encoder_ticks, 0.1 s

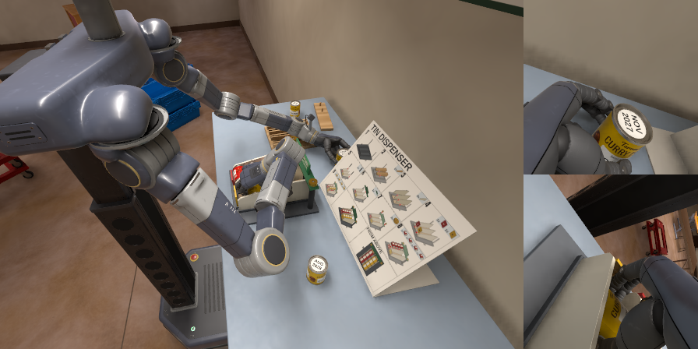R joints 28 47 -87 92 -92 92 56, 289 9 67, 3 39 -92, -100 0 -4, 47, tips 14 13 124, 23 75 126, 6 75 125, -10 42 56, -22 42 51. L joints 32 44 -67 35 141 -35 -34, 665 126 37, 16 -91 -38, -98 -18 0, 47, tips 15 -16 124, 24 -78 125, 7 -78 125, -10 -41 58, -21 -40 52. Torso joints 673. Base. Camera 247 -596 720, 9 71 -69, 98 -17 -5
2364,2581,1056,3095,998,3097,2681,47,14,13,124,23,75,126,6,75,125,-10,42,56,-22,42,51,2412,2545,1288,2447,3656,1650,1658,47,15,-16,124,24,-78,125,7,-78,125,-10,-41,58,-21,-40,52,673,0,0,2048

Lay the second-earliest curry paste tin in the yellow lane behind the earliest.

2364,2582,1057,3097,999,3098,2683,33,15,36,120,23,63,123,6,65,122,-10,42,56,-21,42,51,2402,2529,1352,2452,3576,1640,1686,33,17,-39,119,23,-66,123,6,-67,122,-10,-42,56,-21,-41,51,672,0,0,2048
